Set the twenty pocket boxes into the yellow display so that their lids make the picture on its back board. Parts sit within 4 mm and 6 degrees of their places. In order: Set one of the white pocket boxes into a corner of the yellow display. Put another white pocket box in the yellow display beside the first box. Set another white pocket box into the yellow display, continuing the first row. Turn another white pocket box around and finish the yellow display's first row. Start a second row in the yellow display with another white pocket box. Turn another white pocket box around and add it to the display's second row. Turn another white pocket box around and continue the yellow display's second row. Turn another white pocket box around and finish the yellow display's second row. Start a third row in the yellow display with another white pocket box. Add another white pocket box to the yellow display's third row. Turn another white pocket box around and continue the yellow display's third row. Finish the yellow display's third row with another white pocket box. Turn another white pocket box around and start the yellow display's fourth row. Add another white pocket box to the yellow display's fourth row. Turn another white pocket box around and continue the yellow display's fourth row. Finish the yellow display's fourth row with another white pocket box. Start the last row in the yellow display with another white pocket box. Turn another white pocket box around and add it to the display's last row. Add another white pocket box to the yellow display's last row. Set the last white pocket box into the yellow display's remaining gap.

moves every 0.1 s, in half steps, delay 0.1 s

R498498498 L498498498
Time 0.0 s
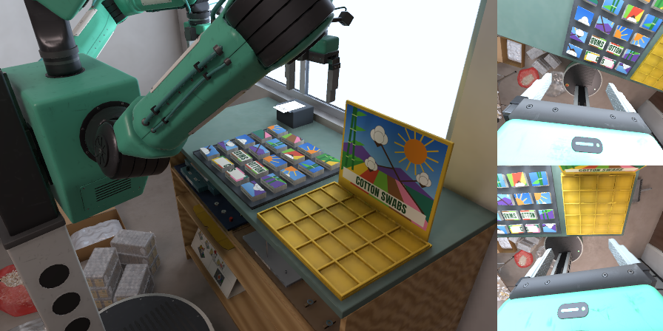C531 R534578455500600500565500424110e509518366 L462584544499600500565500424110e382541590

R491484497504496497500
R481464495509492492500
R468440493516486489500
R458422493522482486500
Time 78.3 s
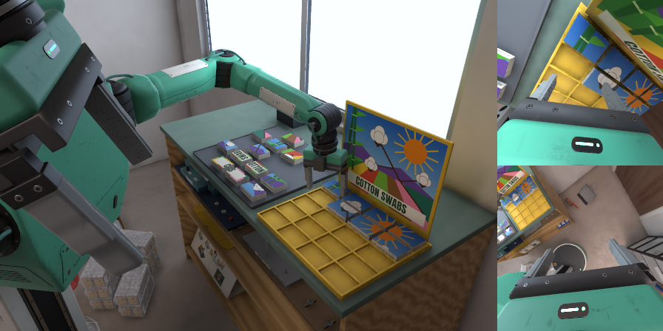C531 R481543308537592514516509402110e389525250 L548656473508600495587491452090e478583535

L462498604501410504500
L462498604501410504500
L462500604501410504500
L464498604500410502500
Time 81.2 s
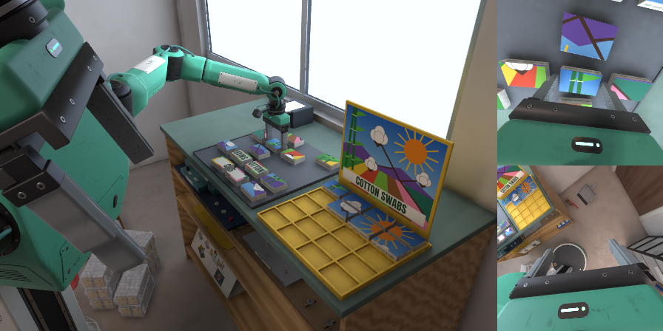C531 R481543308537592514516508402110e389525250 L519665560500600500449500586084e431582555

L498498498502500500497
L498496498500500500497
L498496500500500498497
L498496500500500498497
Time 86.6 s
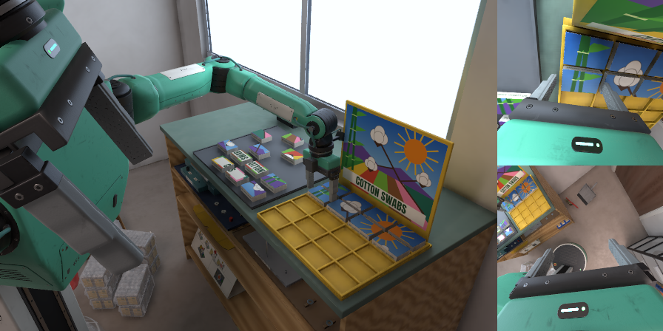C531 R481543308537592514516509402110e389525250 L547663478504599491551490415090e473588538

L464468539
L447480558502500502500
L436488572
L427496580502500502500
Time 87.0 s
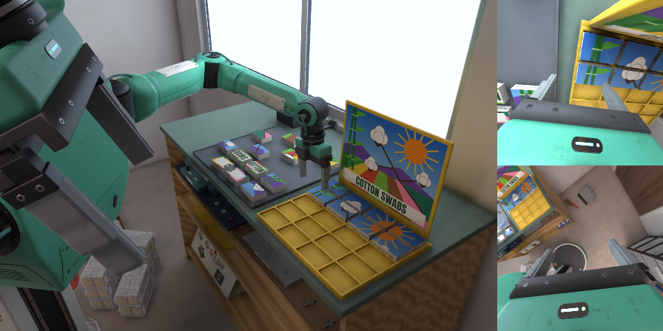C531 R481543308537592514516509402110e389525250 L541656485504600491551490415090e464585544

L425498582502500502500
L425498582504500501500
L425498582
L425498582502498502500
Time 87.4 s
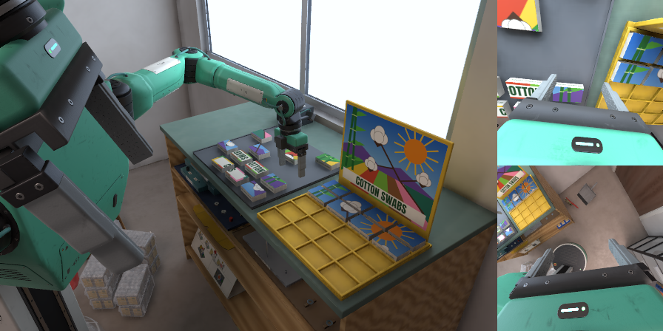C531 R481543308537592514516509402110e389525250 L526656503504600493551492414090e445583552

L425498582503498504500e409492516
L425498582505500503500e409494514
L425498582e410494508
L425498582502500502500e409492504
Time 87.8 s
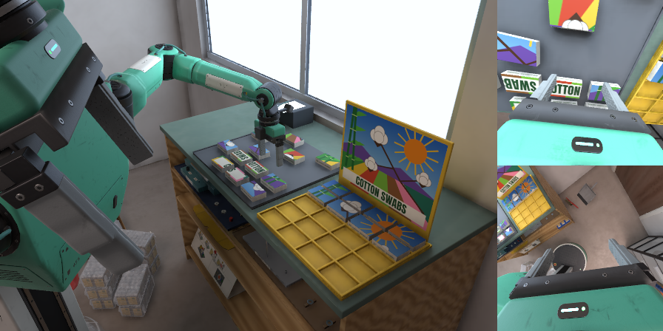C531 R481543308537592514516509402110e389525250 L510656520502600495552495415090e425581556

L423500581502500502500e413494499
L423498581504500501500
L425498582504498501500
L425500582
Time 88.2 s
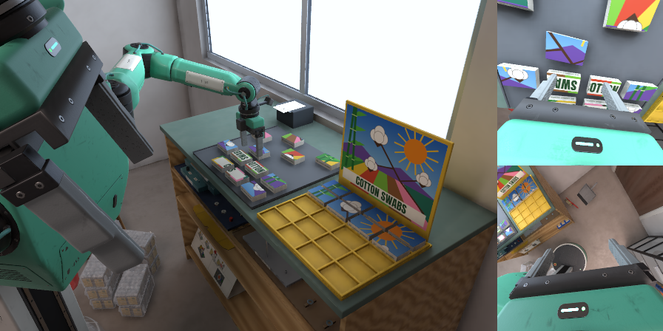C531 R481542308537592514516508402110e389525250 L495656537502600497552497414090e405579556

L427500580502500502500e430492486
L432502573503500504500e441496486
L442502563502500502500e455496488
L459502544e470496491
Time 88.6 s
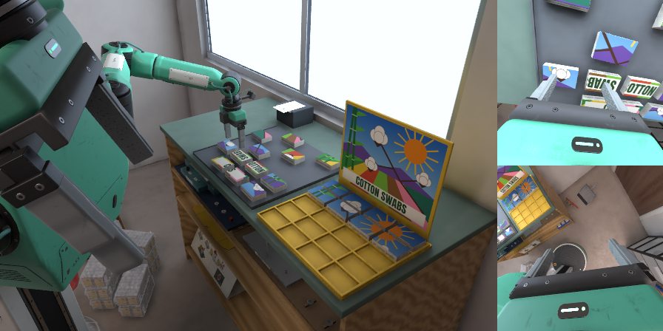C531 R481543308537592514516508402110e390525250 L480657554500600499552499415090e390577553

L474502527502500500500
L486502513
L494498503
hold
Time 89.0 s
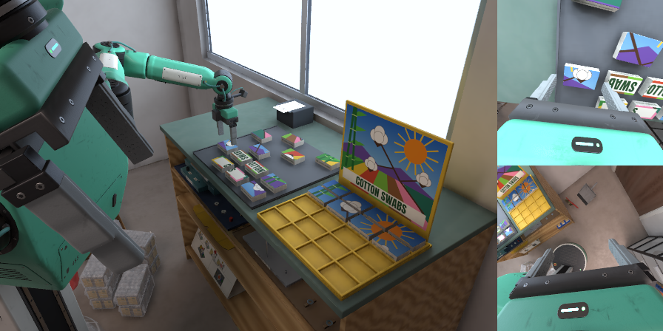C531 R481543308537592514516508402110e390524250 L474658561500600500552499415090e385577552

hold
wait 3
L499498496
hold
hold
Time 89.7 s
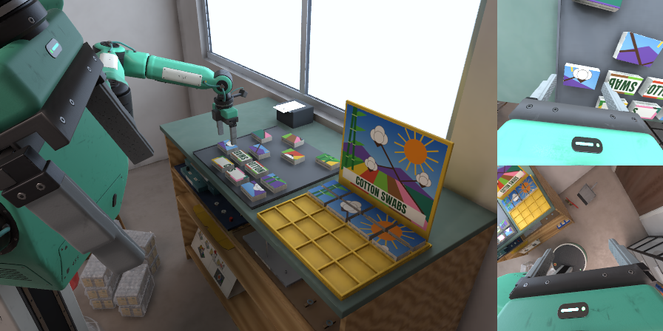C531 R481543308537592514516508402110e390524250 L474657561500600500552500415090e385577552

hold
L497512496
L497528494
L497534496
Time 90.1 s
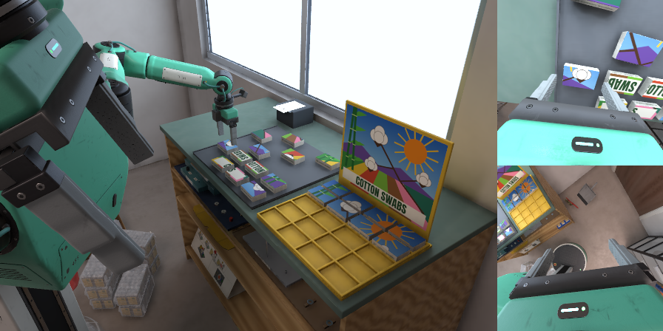C531 R481543308537592514516508402110e390524250 L474658561500600500552500415090e385577552

L498530498
L498516498
hold
L498498498
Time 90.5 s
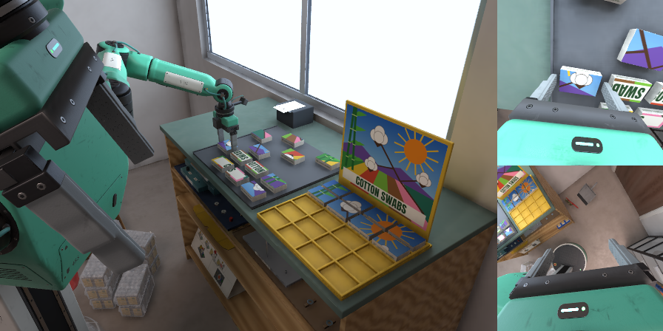C531 R481543308537592514516508402110e390524250 L474665560500600500552500415090e387576552

L498498498500500500497
hold
L498498500500500500497
L498498500502500500497
